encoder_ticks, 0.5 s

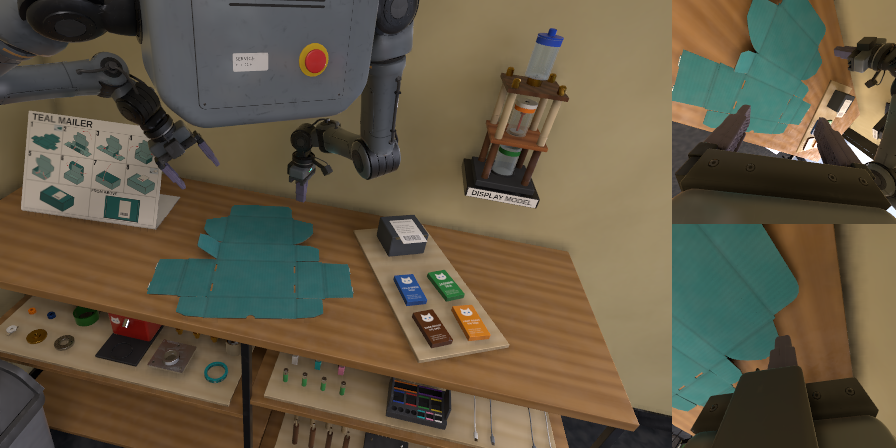R joints 1 12 2 79 -49 -75 5, 404 -293 88, 1 -1 -100, 65 -76 1, 0. L joints 43 45 -74 120 -60 -19 -37, 303 44 287, -6 -52 -85, -4 -85 53, 90. Torso joints 681. Base. Camera -684 240 836, 70 -43 -57, -46 -88 10
2058,2183,2073,2948,1493,1196,2101,0,2540,2556,1204,3416,1369,1832,1625,90,681,0,0,2048

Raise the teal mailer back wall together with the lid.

2058,2183,2074,2949,1493,1196,2101,0,2458,2451,1214,3355,1370,1618,2137,90,681,0,0,2048
